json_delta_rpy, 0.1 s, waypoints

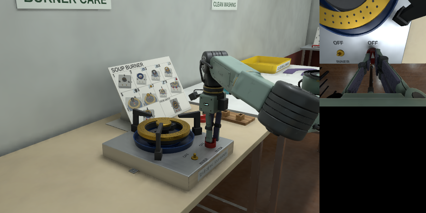R 519 129 91, 0 0 -100, 1 -100 0, 11. Base. Camera 102 916 479, 60 -74 -31, -78 -63 -1

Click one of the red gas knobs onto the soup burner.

{"arm": {"position": {"x": 0.0, "y": 0.1, "z": 0.9}, "grip": 0.21}, "base": {"forward": -0.2, "left": -0.4, "turn_left": 0.0}}
